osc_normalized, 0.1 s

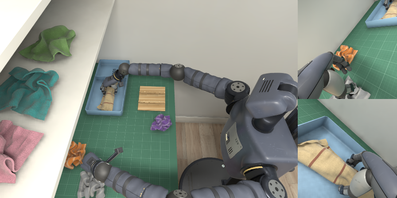R 751 -434 802, 3 0 -100, 100 7 3, 47, tips 14 16 125, 24 79 126, 6 78 125, -10 41 64, -21 39 58. L 726 69 874, 4 -16 -99, -82 57 -12, 30, tips 15 -24 125, 24 -69 125, 6 -69 125, -10 -41 66, -22 -39 60. Base. Camera 463 447 1840, 3 -63 -78, -100 -4 0

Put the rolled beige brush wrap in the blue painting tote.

[0.020, 0.003, -0.002, 0.000, 0.000, 0.000, 0.09, 0.000, 0.000, 0.000, 0.000, 0.000, 0.000, 0.000, 0.000, 0.000, 0.000, 0.000, 0.000, 0.000, 0.000, 0.000, 0.000, 0.000, 0.000, 0.000, 0.000, 0.000, 0.37, 0.000, 0.000, 0.000, 0.000, 0.000, 0.000, 0.000, 0.000, 0.000, 0.000, 0.000, 0.000, 0.000, 0.000, 0.000, 0.000, 0.000, 0.000]
